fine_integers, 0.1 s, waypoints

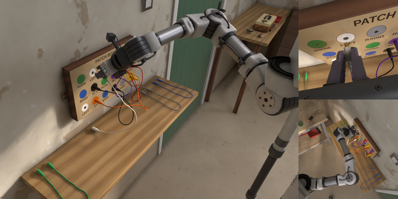R 840 71 1127, 71 -17 -68, -23 -97 1, 12. Base. Camera 417 737 1608, 26 -75 -61, -93 -36 5
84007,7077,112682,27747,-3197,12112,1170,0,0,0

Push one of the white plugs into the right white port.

84641,6961,112420,27831,-3228,11993,0,2,-90,-1
